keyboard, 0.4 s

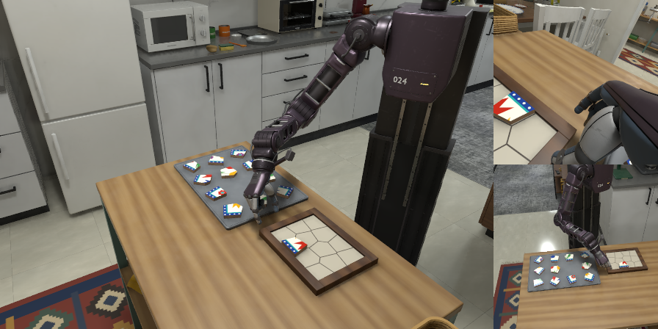R 45 621 803, 32 90 -30, -69 0 -72, 38, tips 13 5 105, 12 74 106, 5 36 62, -9 34 54, -18 32 49. Base. Camera 683, -1 50 87, 100 2 0

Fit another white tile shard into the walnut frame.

> a53 r1 w96 i2 q9 j3 x1 ring 0 0 2 little -1 1 1
